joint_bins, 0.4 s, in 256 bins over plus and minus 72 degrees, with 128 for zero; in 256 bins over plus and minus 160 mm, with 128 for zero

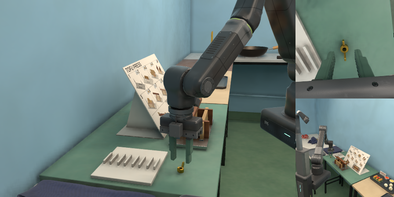R joints -25 54 77 0 49 -25, 595 173 48, 0 0 -100, -76 65 0, 36. Torso joints 491. Base. Camera 826 928 438, -18 -95 -26, -98 19 -3

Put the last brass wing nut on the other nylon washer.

128 131 128 128 125 128 83 128 128 128 128
